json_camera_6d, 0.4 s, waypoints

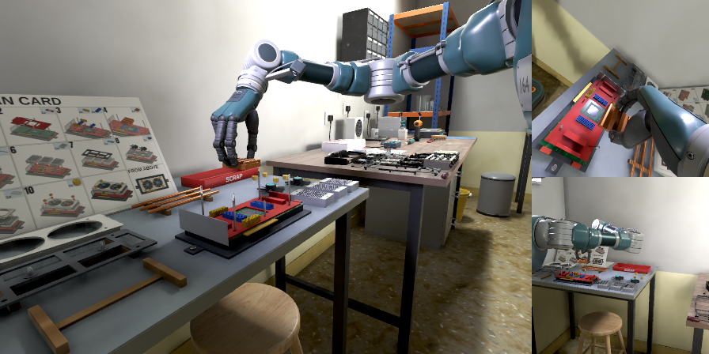R -50 -40 583, 3 98 22, -58 20 -79, 43, tips 15 18 124, 23 75 125, 7 75 125, -10 42 56, -22 42 51. Base. Camera 213, -3 -98 -22
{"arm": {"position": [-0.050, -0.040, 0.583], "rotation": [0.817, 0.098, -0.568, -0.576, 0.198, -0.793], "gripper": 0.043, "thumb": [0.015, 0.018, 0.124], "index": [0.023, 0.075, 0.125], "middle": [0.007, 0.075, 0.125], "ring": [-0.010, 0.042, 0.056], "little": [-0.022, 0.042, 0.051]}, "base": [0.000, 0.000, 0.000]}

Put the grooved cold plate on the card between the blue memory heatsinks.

{"arm": {"position": [-0.034, 0.021, 0.548], "rotation": [0.793, 0.108, -0.600, -0.609, 0.189, -0.770], "gripper": 0.028, "thumb": [0.017, 0.037, 0.120], "index": [0.023, 0.065, 0.123], "middle": [0.006, 0.067, 0.123], "ring": [-0.010, 0.042, 0.057], "little": [-0.021, 0.041, 0.052]}, "base": [0.000, 0.000, 0.000]}
